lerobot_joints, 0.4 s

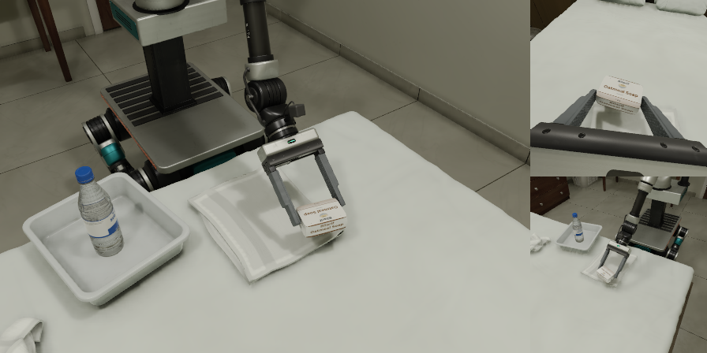R joints -10 68 -13 88 2 -28 14, 762 -9 588, 80 -7 -60, -8 -100 0, 96. Torso joints 19. Camera 1330 -471 1304, -65 39 -65, 54 84 -3
{"j1.pos": -10.5, "j2.pos": 68.4, "j3.pos": -12.9, "j4.pos": 88.2, "j5.pos": 2.1, "j6.pos": -28.2, "j7.pos": 13.8, "grip.pos": 75, "t1.pos": 19.4}

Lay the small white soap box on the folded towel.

{"j1.pos": -6.2, "j2.pos": 63.3, "j3.pos": -12.7, "j4.pos": 108.6, "j5.pos": -6.3, "j6.pos": -44.6, "j7.pos": 15.6, "grip.pos": 74, "t1.pos": 20.3}
